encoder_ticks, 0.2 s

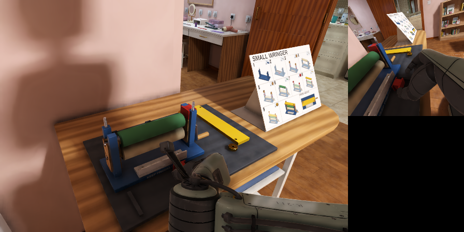R joints -43 -1 85 -60 -88 159, 541 115 67, 76 -6 -65, -7 -100 0, 34, tips 19 19 148, 20 93 150, 8 52 89, -13 49 79. Torso joints 768. Base. Camera 219 388 474, 71 -48 -51, -55 -84 2
1556,2039,3013,1370,1042,3863,34,19,19,148,20,93,150,8,52,89,-13,49,79,768,0,0,2048

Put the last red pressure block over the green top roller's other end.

1556,2041,3011,1370,1042,3862,34,19,20,148,19,93,150,8,52,89,-13,49,80,768,0,0,2048
